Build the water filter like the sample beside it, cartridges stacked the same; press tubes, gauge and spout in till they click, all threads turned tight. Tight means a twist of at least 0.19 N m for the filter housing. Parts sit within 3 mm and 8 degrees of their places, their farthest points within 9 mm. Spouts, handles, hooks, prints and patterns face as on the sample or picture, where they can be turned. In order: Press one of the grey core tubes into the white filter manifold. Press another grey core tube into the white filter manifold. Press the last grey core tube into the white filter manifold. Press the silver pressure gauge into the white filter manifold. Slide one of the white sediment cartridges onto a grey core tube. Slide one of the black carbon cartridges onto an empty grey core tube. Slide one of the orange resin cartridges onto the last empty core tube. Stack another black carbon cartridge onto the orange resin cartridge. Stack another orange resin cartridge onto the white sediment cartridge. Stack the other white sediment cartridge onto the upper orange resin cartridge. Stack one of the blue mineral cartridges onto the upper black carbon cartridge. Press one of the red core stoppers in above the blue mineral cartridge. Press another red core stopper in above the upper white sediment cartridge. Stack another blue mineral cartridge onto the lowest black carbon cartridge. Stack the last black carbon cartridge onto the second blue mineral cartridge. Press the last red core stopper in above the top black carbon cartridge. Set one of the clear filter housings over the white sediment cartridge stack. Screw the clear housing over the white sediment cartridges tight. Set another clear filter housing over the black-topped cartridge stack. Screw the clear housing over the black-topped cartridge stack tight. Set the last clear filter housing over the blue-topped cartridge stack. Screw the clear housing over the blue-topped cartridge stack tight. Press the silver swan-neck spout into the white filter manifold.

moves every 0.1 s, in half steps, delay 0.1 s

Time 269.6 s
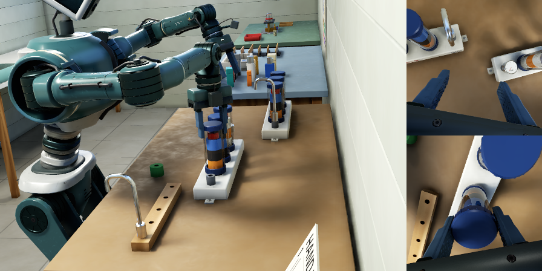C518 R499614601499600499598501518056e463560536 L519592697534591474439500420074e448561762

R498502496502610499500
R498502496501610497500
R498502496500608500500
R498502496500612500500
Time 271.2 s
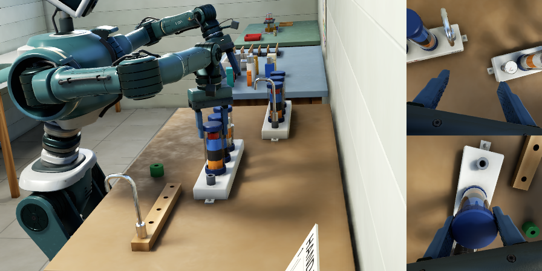C518 R499614601499600499400499506056e463557536 L519592697534591474439500420074e448559762

R498502501502550499500
hold
hold
R498502501502500499513
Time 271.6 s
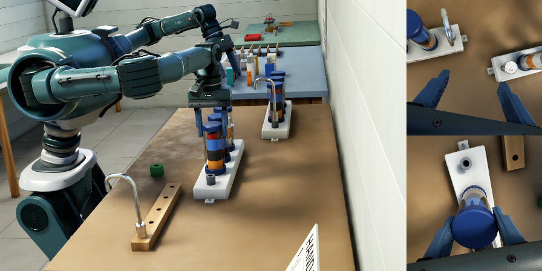C518 R499614601499600499402499519056e463556536 L519592697534591474439500420074e448559762

hold
R500500500
hold
R502498499500496500500
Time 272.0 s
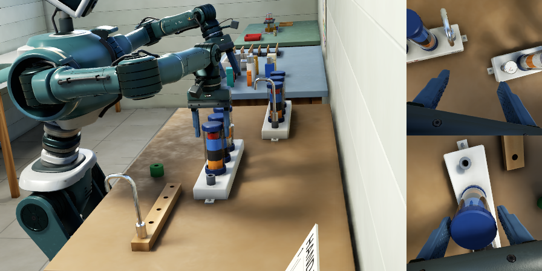C518 R499614601500600500402500519069e462557535 L519592697534591474439500420074e448559762

R502500499499466498500
R500500500499426498500e501500502
R500500500500404500500
R500498500500398500500
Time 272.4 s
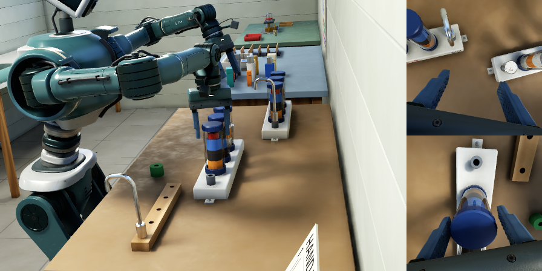C518 R499614601500600500404500473069e462557535 L519592697534591474439500420074e448560762

R500500500500398500500
R500500500500398500500
R500500500499398498500
R500500500499398498500e501500502
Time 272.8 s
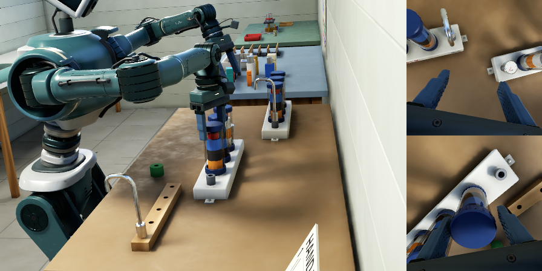C518 R499614601500600500457500410069e462559535 L519592697534591474439500420074e448560762

R500500500498398501500
R500500500500396500500
R500500500500396500500
R500500500499396498500
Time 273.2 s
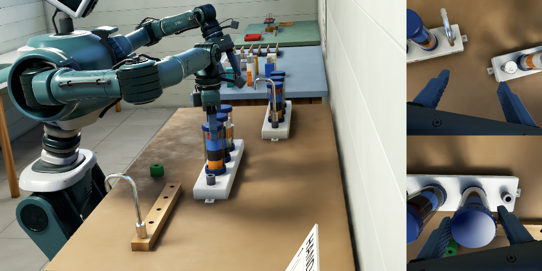C518 R499614601500600500533500406069e463559535 L519592697534591474439500420074e448560762

R500500500499398498500
R500500500500400500500
R500500500500398500500e501498502
R500500500499398498500
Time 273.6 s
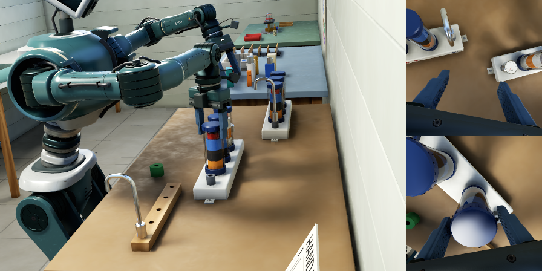C518 R499614601500600500589500455069e463560535 L519592697534591474439500420074e448560762

R500500500499396498500
R500500500498398501500
R500500500498396501500
R500500500500398500500
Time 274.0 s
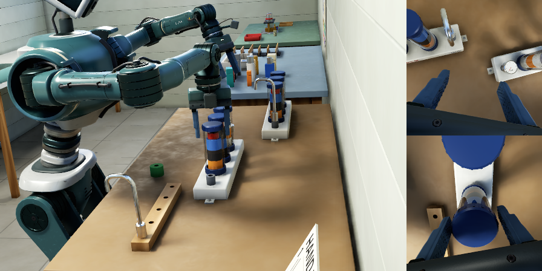C518 R499614601500600500598500520069e463561535 L519592697534591474439500420074e448560762

R500500500500398500500
R500500500500396500500
R500500500499396498500
R500500500499398498500e501498502
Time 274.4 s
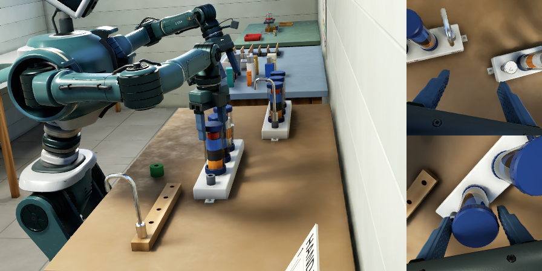C518 R499614601500600500548500588069e463562535 L519592697534591474439500420074e448560762

R500500500498398501500
R501500502498396501500
R500500500500398500500
R500500500500398500500
